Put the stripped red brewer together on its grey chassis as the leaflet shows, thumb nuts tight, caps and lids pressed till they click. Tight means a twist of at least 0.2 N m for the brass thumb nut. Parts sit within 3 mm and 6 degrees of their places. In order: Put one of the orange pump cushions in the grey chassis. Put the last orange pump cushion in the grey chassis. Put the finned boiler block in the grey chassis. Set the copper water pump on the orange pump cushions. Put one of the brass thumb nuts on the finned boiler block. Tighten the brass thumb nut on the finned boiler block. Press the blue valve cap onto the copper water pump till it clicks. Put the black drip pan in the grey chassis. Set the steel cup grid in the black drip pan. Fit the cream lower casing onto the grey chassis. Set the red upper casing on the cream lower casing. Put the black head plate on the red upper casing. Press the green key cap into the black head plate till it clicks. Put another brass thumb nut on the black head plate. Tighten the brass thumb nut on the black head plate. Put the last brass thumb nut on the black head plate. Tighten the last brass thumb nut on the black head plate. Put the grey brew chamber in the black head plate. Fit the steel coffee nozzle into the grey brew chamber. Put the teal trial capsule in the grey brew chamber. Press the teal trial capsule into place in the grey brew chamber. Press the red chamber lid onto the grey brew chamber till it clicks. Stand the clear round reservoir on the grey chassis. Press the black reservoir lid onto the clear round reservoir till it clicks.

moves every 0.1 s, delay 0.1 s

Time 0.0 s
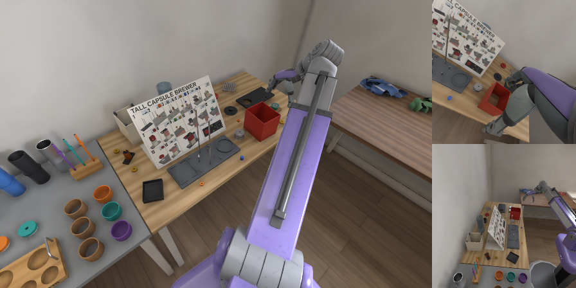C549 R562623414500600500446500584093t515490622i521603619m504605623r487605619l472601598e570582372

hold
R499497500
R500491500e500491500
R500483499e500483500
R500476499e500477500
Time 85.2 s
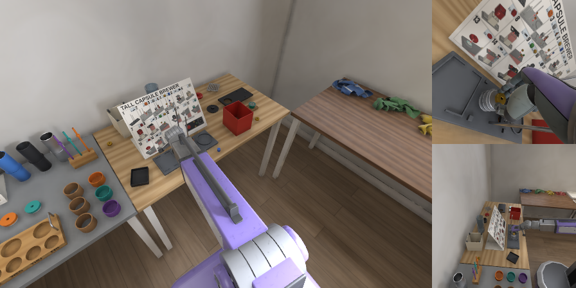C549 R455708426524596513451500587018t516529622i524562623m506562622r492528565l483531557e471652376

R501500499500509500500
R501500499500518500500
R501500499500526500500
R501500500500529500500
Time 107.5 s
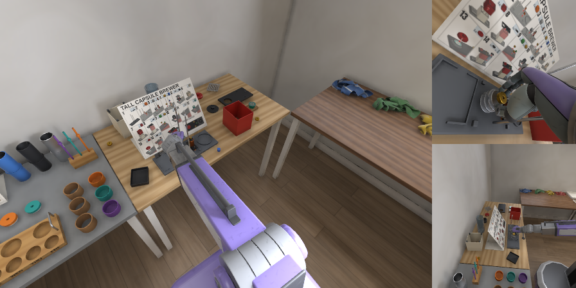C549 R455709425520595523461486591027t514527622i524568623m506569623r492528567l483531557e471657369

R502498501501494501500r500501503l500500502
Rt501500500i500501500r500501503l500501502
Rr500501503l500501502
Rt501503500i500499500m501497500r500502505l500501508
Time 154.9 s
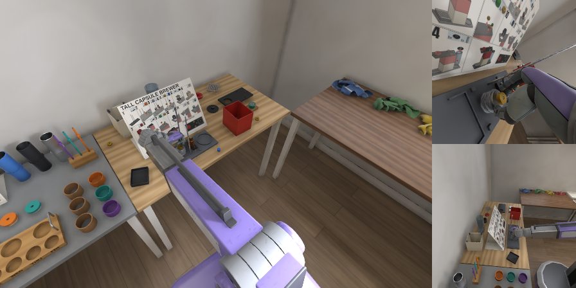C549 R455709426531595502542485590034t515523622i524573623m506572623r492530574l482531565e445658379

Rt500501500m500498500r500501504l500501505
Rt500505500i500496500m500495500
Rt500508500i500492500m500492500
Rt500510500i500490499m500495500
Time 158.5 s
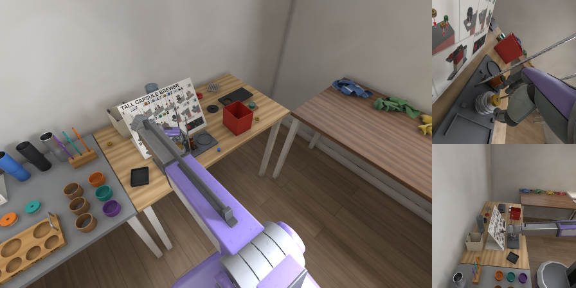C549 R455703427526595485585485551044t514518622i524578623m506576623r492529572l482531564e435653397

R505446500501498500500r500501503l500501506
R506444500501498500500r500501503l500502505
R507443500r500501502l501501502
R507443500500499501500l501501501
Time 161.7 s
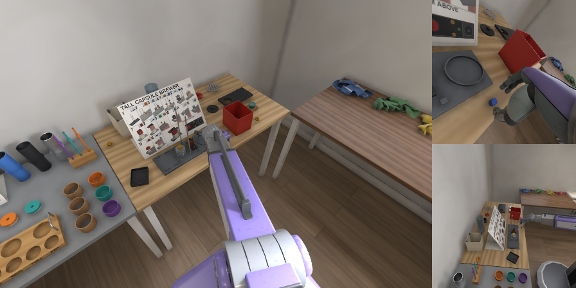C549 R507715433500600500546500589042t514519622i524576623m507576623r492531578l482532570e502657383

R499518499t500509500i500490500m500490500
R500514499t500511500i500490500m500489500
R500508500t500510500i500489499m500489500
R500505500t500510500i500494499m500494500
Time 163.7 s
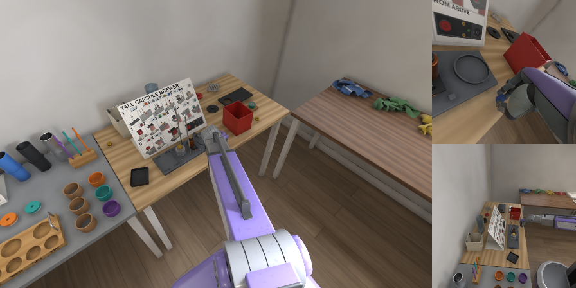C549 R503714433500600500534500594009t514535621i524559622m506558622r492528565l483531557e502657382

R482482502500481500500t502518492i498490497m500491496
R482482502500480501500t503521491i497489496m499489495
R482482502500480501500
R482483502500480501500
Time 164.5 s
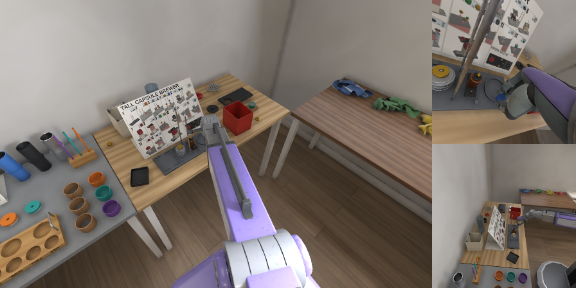C549 R486700435500600500477500597007t515536621i526558622m508558623r492529564l483531556e501645385

R482485502500481500500t503524489i495487496m498487494
R482486502500481500500t503517493i495492498m495490496l501500500
R481489502500480501500t503512495i496495498m496493497
R482492502500480501500t503508497i497496499m499495498
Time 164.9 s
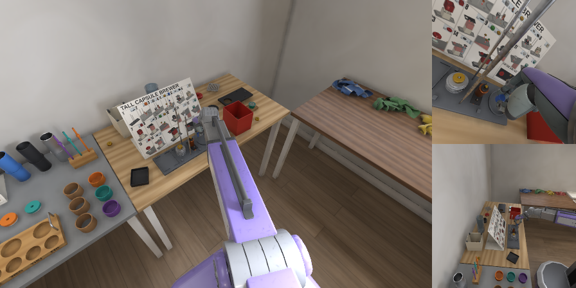C549 R479695436501600500453500588008t514535621i525558622m506558623r492529564l483531556e501641388

R482495502500481501500t502507498i498496499
R483499501500482501500t502512496i498493498m500494497l501500501
R485503501500484501500t503520492i498490497m500491496l501500502
R490510501499488501500t503523490i498488496m500490495l501500501
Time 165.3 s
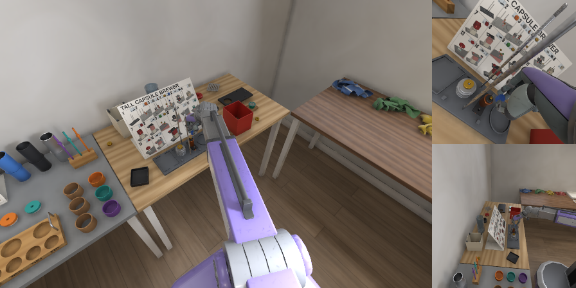C549 R472694437501600501431500572009t515534621i524559622m506558622r492529564l483531556e499640394

R494514501499493501500t503524489i497486495m500489494
R498510500500497500500
Rt503527487i496484495m499486493
Rt504530484i496482493m498485492
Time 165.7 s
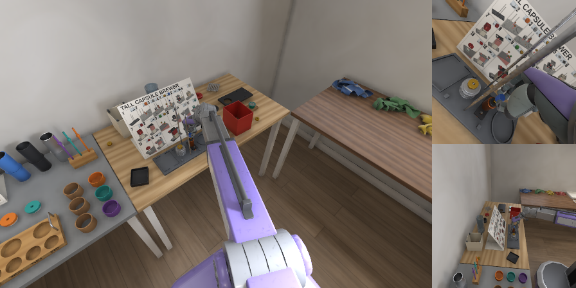C549 R469698437500600500424500565008t516535621i524559622m507558622r492529564l483531556e498644398

R500499499500500501500
Rt503527486i497484494m499486493
Rt504526487i497483494
R501500500t502520491i497486495m501490495
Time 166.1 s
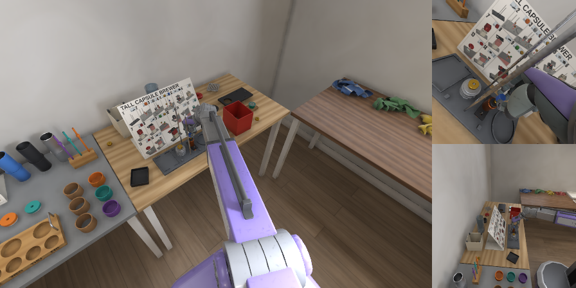C549 R469698437500600500424500565007t515536621i525559622m505557622r492529564l483531556e498644398

R501501500i496486496
R501503499m499490495
R501504499
R501503500t502519492i498487496
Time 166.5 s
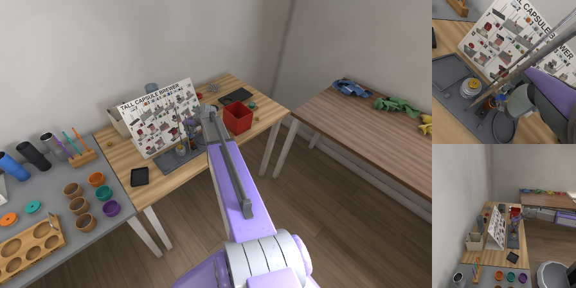C549 R469699437500600500424500565008t515535621i523559622m505557622r492529564l483531556e498645398

R501503500t502518493i498489497m500491497
R501503499t501517493m501492497
R500503499t501514494i498491497m501494497
R500502500t501513495i498492498m500494497
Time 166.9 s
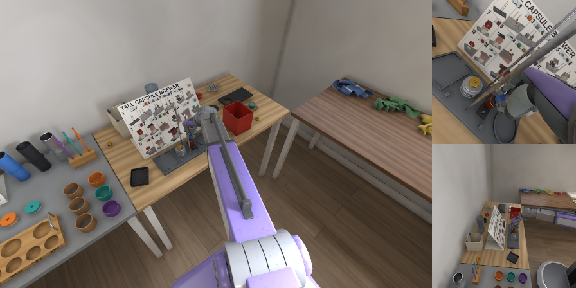C549 R469701437500600500424500565008t515534621i524559622m506557623r492529564l483531556e498646398

R500502500m500495498
R501502499
Rt501515495m500494498
hold
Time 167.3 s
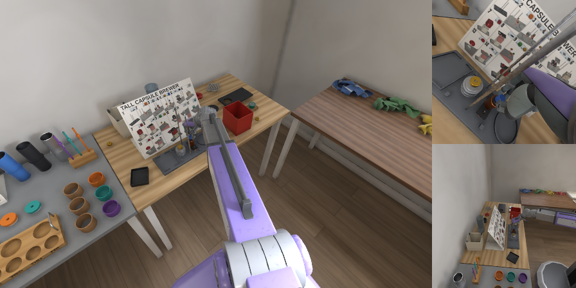C549 R469702437500600500424500565009t515534621i524559622m506558623r492529564l483531556e498647398

hold
R500502500
R500504500
R501505499
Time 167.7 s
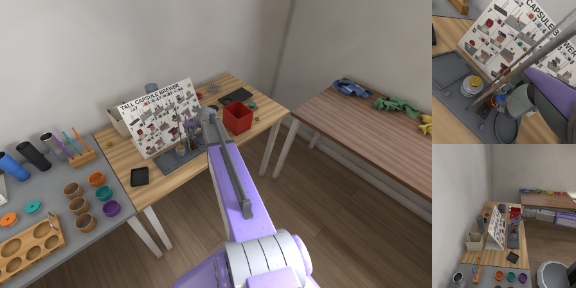C549 R469703438500600500424499565009t515534622i524559622m506557623r492529564l483531556e498648398

R501506499t502517493i498491497m500493496
R500506500t502519492i498490497m500492496
Rt502520492i498489497m500491496
R500503500t503526488i497485495m499489495
R501499500t503527487m499488494
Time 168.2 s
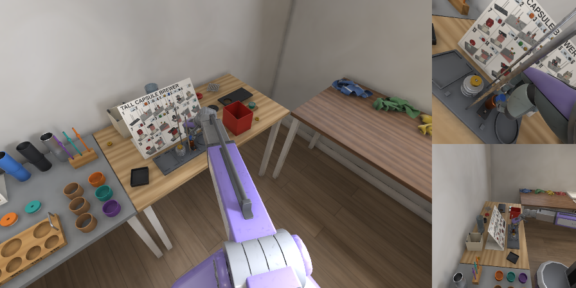C549 R469703438499600500424499565008t515534621i524558622m506557622r492529564l483531556e498648398

R501498500t503525489i497487496m500489495
R500497500t503523490
R500496500t502522490i497488496m500491496
R500495499t502520492i498490497m499492497
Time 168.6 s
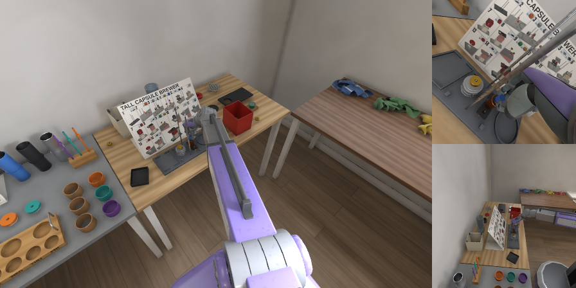C549 R469702437500600500424500565008t515534622i524558622m507557622r492529564l483531556e498647398

R501496499t501518493i498491497m499493497
Rt501516494i498492498m500494497
Rt501515495
Rt501514495i498493498m500495498
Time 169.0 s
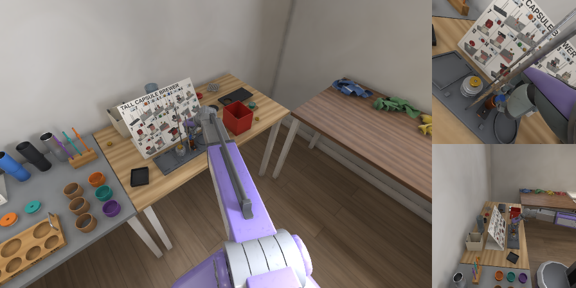C549 R469702437500600500424500565009t515534622i524558622m506557623r492529564l483531556e498647398

Rt501511496i499495498m500496498r500500499
R500500499t500504499i500498500m500499500l500500501
R500501499t500499500i500501500m500501500r499500500l499500500
R501501500r499500500l501500500
R501500500r500500499l501500500
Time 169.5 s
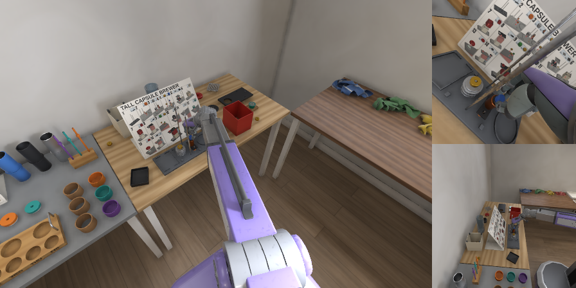C549 R469702437500600500424500565012t515532622i525560622m506559623r492529564l482531556e498648398

Rt500499500i499500500m500501500r501500500
Rt500497500i499502501m500503500
R501496499t500494500i500508501m500509500r500500503l500500502
R501493499t500494500i500511501m500511500l500500508
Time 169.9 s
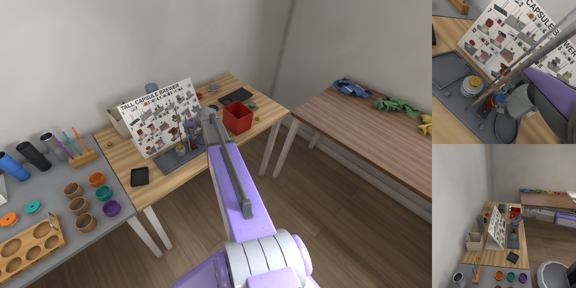C549 R469702437500600500424500565014t515531622i524561623m506560623r492529564l483531556e498648398

R500486499t500497500i500507500m500507500r499501509l500499508
R500478500i500501500m500502500l500501508
R500468500m500499500r499501504
R501461499r500501503l500501503
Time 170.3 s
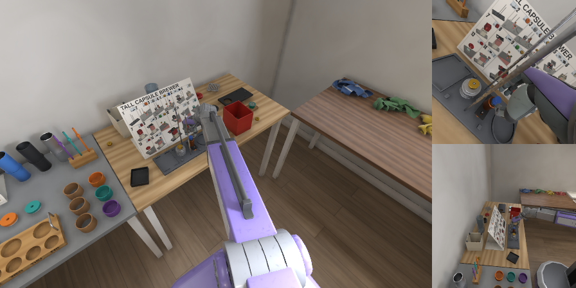C549 R469695437500600500424500565028t515526622i524569623m506570623r492530574l482531565e498640398

R501455499r500501503l500501502
R501454500r500501503l500501502
R500452500l500501502
R499452499l500501503
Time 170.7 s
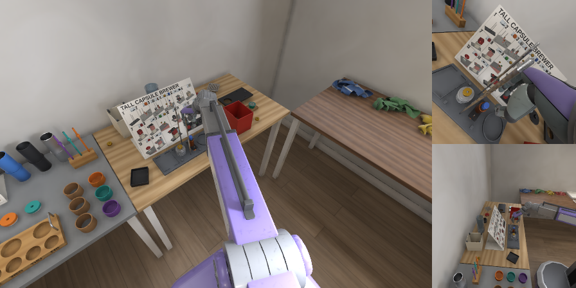C549 R469679437500600500424500565027t515526622i524569624m506569623r492531577l482532568e498628397

R498457498
R499464498499501500500
R499479499
R500492500500500500500
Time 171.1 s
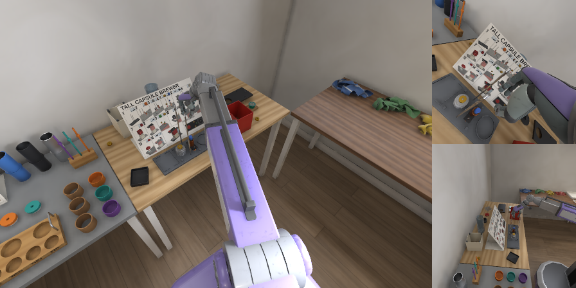C549 R469661437500600500425500566027t515526622i524569624m506569623r491531578l482533570e498613397

hold
hold
hold
Rt500493502i500510499m500504500r500500501
Rt499473503i500532495m500522500r498507514l499502508
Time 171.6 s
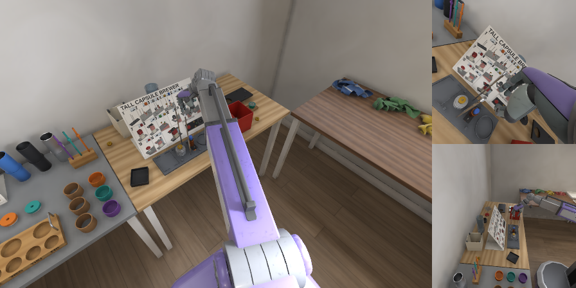C549 R469659437500600500425500566028t515526622i524569624m506569623r491531578l482533570e497611397

Rt498454495i499547486m499544492r494540535l494519526
Rt500450484i497544481m498552483r495581528l488556529
Rt499464482i497530480r497589503l487581502
Rt500482486i498515487r501560486l491566484
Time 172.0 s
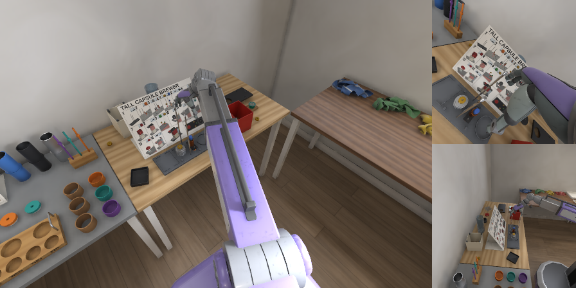C549 R469659437500600500425500566093t513482620i523615612m505612616r486572614l475554598e497611397

Rt501494493m499508493l496535477
Rt502498497r501507495l501511488
R499497498t501501500i500499502m500498503r501499502l504499501
R490488491500503500500t501505503i500495505m500492507r500494506l504494508
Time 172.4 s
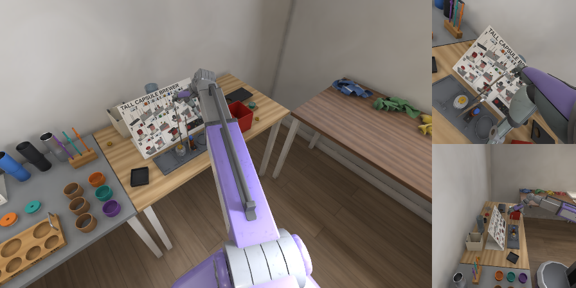C549 R469659437500600500425500566093t515463605i521630599m504631603r487632600l468622580e497611397

R479480482500507500500t500508505i500492507m500489509r500490508l503493508
R468486474500510500500t500508508i500490509m500489509r500489508
R462499469500511500500t500511508i500490509m500496504r500494505l501497503
R460512468500512500500t500503504i500496504m500496503r500496503l500497503
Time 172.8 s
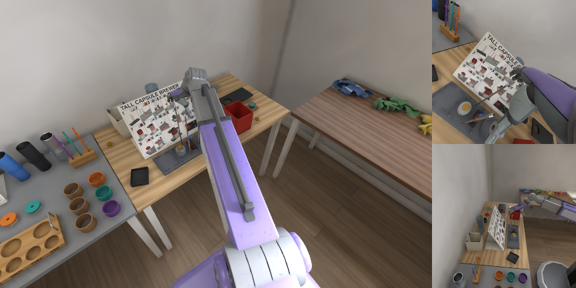C549 R458654429500600500433500574093t515472612i521620608m504618615r487620610l471614588e485608385

R463521469500511500500t500504502i500496503r500497502l500498502
R465530471500510500500
R468534474500510500500t500503500
R470538475500509500500t500499500i500498501m500499500
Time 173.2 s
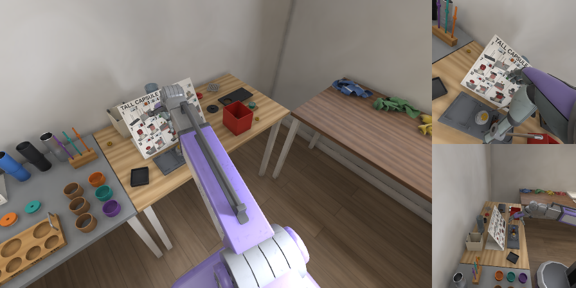C549 R442665417500600500446501584093t515478616i521615612m504616616r488617612l471612591e470617372

R472538476500509500500t500501500i500499500m500501500
R471539476500509501500m500501500
R472539476500508501500
R472540476500508500500
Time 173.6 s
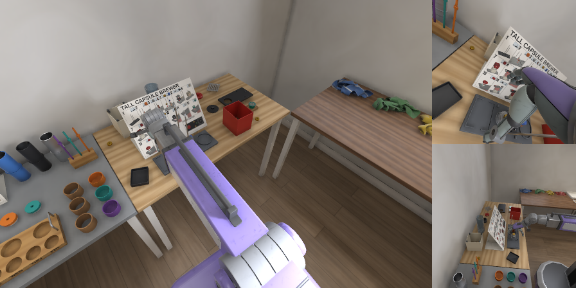C549 R431679408500600500456500590093t515479616i521614613m504617616r488617612l471612591e461628364

R472539477500509500500m500499500
R471538477500509500500
R472539476500509500500
R474536478500508500500
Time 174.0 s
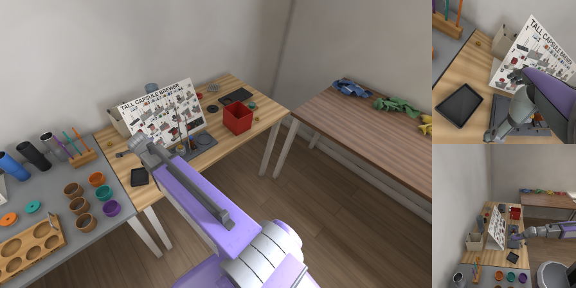C549 R417699397500600500470500595093t515479616i521614613m504616616r488617612l471612591e444646353

R477533481500507500500
R485528487500505500500
R493522493
R499512497
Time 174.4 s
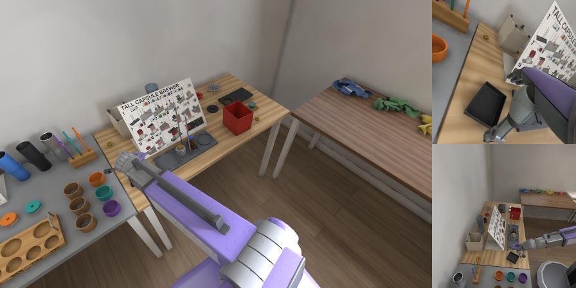C549 R408712390501600500479500598093t515479616i521614613m504616616r488617612l471612591e436656348

R501503500499500501500
hold
hold
R501499500
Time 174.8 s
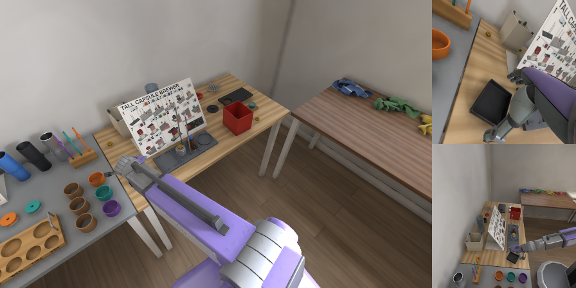C549 R408715390500600500479500598093t515479616i521614613m504616616r488617612l471612591e436657348

hold
R501504500t500503502i500497502m500497502r500498502l500497503
R501512501t500505502i500496503m500495503r500496503l500496504
R502517501501500500500i500496503r500495503l500495503
R502515501i500495503m500496503r500494503l500496503
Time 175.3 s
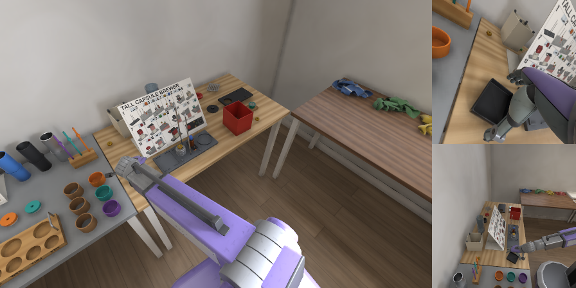C549 R408717390500600500479500598093t515482618i521612614m504613618r488615614l471609593e436659348

R501511500t500501501i500494503m500496503r500495503l500495503
R501506500t500501501i501494503m500495503l500495503
R501503500t500502502i501495502m500494502r500496502l500496503
R501500500500501500500t500503502i500497502m500494501r500495502
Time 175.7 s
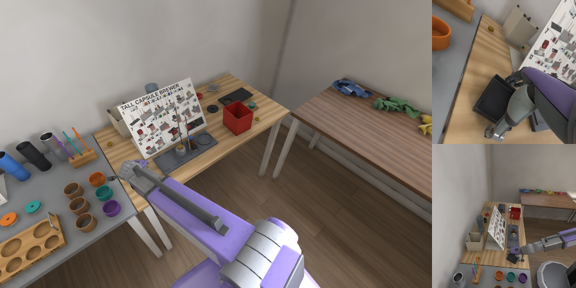C549 R408723390500600500479500598093t515485619i521604618m504607622r488608618l471602598e436664348

R501499500t500504502i500498501m500495500
Rt500506502i500498501m500495500r500497501l501498501
Rt500505501i500497501m500495500r500495500l501497501
Rt500504500i500496501m500494500l500498501
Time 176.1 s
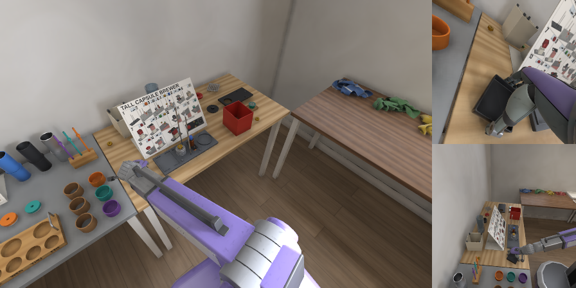C549 R408723390500600500480500598093t515490622i521602620m504600623r488603620l472600599e436664348

Rt500503501i500498501m500498501r500495500
Rt500514503i500494502m500496501r500495500l500497502
Rt500525503i499489503m500494501l500496502
R501495500t500529502i499488503m500492500
R501488500t500529502i500488503m500492500r500496501
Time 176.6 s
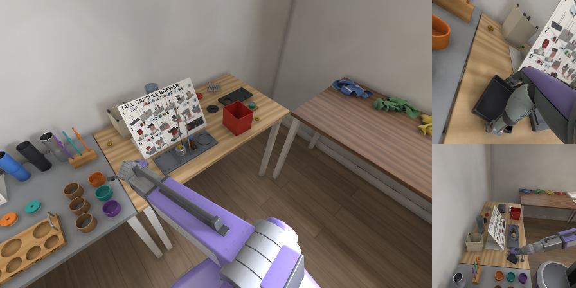C549 R408722390500600500480500598092t515492622i521599620m504598623r488598619l472595602e436664348

R507481505500497501500
R517479512499492501500
R527482520498488501500
R535486526498485502500
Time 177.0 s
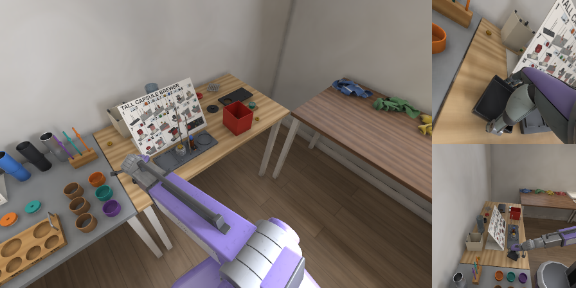C549 R414715395500600499470501595091t515492622i521599621m504598623r488598619l472595602e444657353

R539491529497484502500
R539494530497484502500
R537495529498484501500
R534496526498485501500
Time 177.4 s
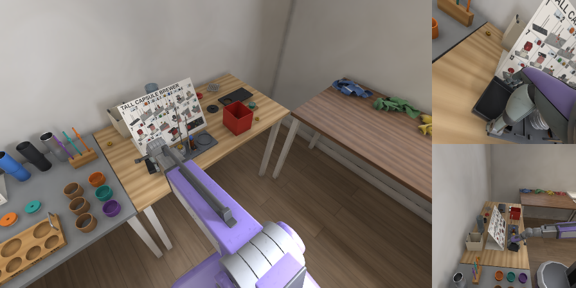C549 R428712405498600495450504587091t515492622i521598621m504598623r488598619l472595602e458655364

R527500520498488501500
R517506512499493500500
R509508506500496500500
R504504502
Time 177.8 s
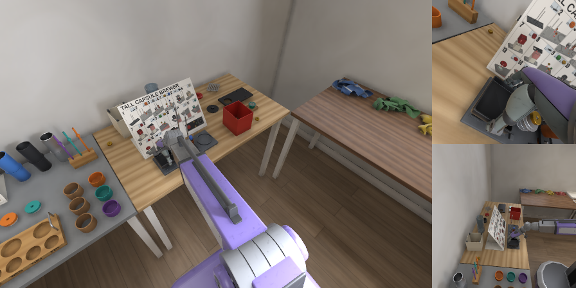C549 R437714412498600492438505578091t515492622i521598621m504598623r488598619l472595602e470655375

hold
hold
R500500500498500500500
R500501500496499500500
R500503500t499528501i499490502m501492500
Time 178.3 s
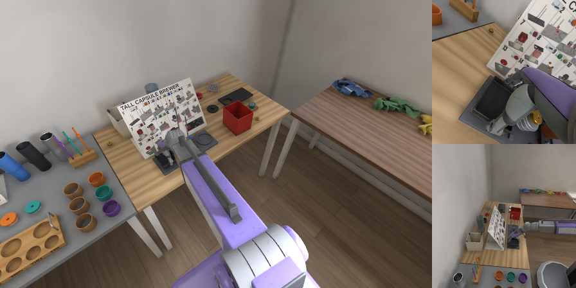C549 R438715413498599490437506577091t515492622i521598621m504598623r488598619l472595602e471656378

R501505500
R501504500
R501502500
R501501501499500500500
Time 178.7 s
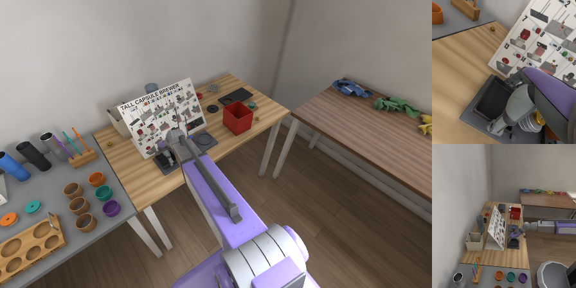C549 R438716413498599488437507577091t514492622i521599621m504598623r487598619l472595602e471658378

R502501503
R502501504
R502501504
R502500503502500500500
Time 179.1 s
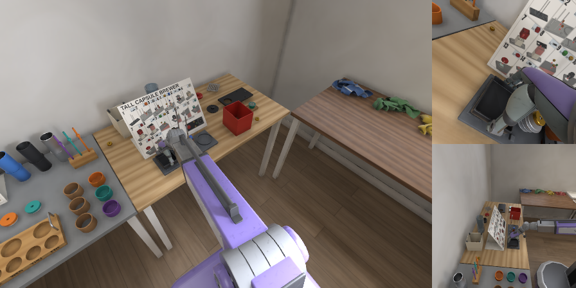C549 R438717414497599488436508577091t515492622i521598621m504598623r488598619l472595602e471658380

R502501501503500499500
R501502500504500499500
R501502500505501499500
R502502500505501499500
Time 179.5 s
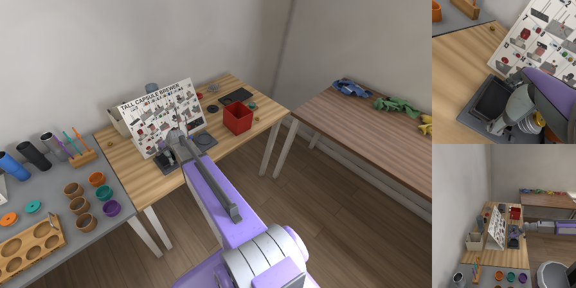C549 R438717414498600492436505577091t516492622i522598621m505598623r488598619l472595602e471659377

R501503499504500499500
R501504499502500499500
R501504499
R501503499
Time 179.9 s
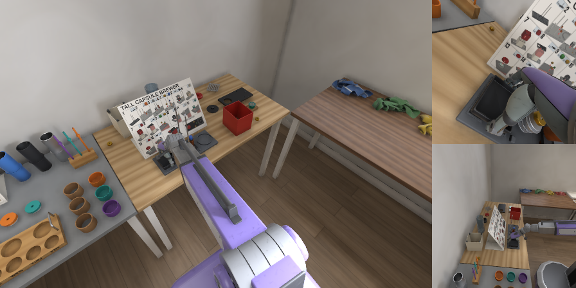C549 R438718414499600497436501577091t515492622i521599621m505598623r488598619l472595602e470660375

hold
hold
R501500499502500500500
R500498499505500502500
